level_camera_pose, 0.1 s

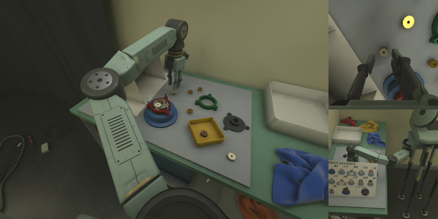R 48 382 571, 0 100 0, 65 0 -76, 38. Base. Head 18 45. Camera 459, 0 71 71, 100 0 0
R512595393500600500565500424038 B500500500 E500500

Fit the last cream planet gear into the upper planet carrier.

R512599392500600500565500424038
